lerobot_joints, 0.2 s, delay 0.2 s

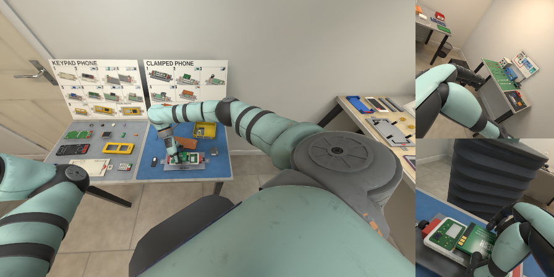R joints 66 23 -75 61 152 -127 -46, 378 -100 901, -23 -36 -90, -86 51 2, 26, tips 13 14 91, 13 66 92, 5 38 52. L joints 67 -2 38 133 72 100 -132, 354 491 1366, 74 66 -17, 68 -70 21, 81, tips 13 10 103, 18 -89 104, 3 -89 105. Torso joints 339. Base. Head -31 53. Camera 78 -37 1459, 48 -31 -82, -51 -86 2
{"right_j1.pos": 65.6, "right_j2.pos": 22.5, "right_j3.pos": -74.9, "right_j4.pos": 60.6, "right_j5.pos": 151.8, "right_j6.pos": -126.9, "right_j7.pos": -46.2, "right_grip.pos": 32, "right_thumb_x.pos": 12.9, "right_thumb_y.pos": 13.5, "right_thumb_z.pos": 90.9, "right_index_x.pos": 13.4, "right_index_y.pos": 66.0, "right_index_z.pos": 92.2, "right_middle_x.pos": 5.3, "right_middle_y.pos": 38.0, "right_middle_z.pos": 52.5, "left_j1.pos": 67.2, "left_j2.pos": -2.3, "left_j3.pos": 38.1, "left_j4.pos": 132.7, "left_j5.pos": 72.1, "left_j6.pos": 99.9, "left_j7.pos": -131.9, "left_grip.pos": 100, "left_thumb_x.pos": 12.7, "left_thumb_y.pos": 10.3, "left_thumb_z.pos": 103.3, "left_index_x.pos": 17.8, "left_index_y.pos": -89.0, "left_index_z.pos": 104.3, "left_middle_x.pos": 3.4, "left_middle_y.pos": -89.5, "left_middle_z.pos": 105.3, "t1.pos": 339.1, "forward.pos": 0.0, "left.pos": 0.0, "turn_left.pos": 0.0, "pan.pos": -30.8, "tilt.pos": 52.9}

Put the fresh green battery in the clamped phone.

{"right_j1.pos": 65.4, "right_j2.pos": 22.1, "right_j3.pos": -75.1, "right_j4.pos": 60.5, "right_j5.pos": 151.5, "right_j6.pos": -127.2, "right_j7.pos": -46.6, "right_grip.pos": 14, "right_thumb_x.pos": 13.9, "right_thumb_y.pos": 18.5, "right_thumb_z.pos": 88.9, "right_index_x.pos": 14.3, "right_index_y.pos": 58.8, "right_index_z.pos": 90.0, "right_middle_x.pos": 5.3, "right_middle_y.pos": 37.5, "right_middle_z.pos": 52.9, "left_j1.pos": 67.2, "left_j2.pos": -2.3, "left_j3.pos": 38.1, "left_j4.pos": 132.7, "left_j5.pos": 72.1, "left_j6.pos": 99.9, "left_j7.pos": -131.9, "left_grip.pos": 100, "left_thumb_x.pos": 12.7, "left_thumb_y.pos": 10.2, "left_thumb_z.pos": 103.3, "left_index_x.pos": 17.8, "left_index_y.pos": -89.0, "left_index_z.pos": 104.3, "left_middle_x.pos": 3.4, "left_middle_y.pos": -89.4, "left_middle_z.pos": 105.3, "t1.pos": 339.1, "forward.pos": 0.0, "left.pos": 0.0, "turn_left.pos": 0.0, "pan.pos": -30.8, "tilt.pos": 52.9}
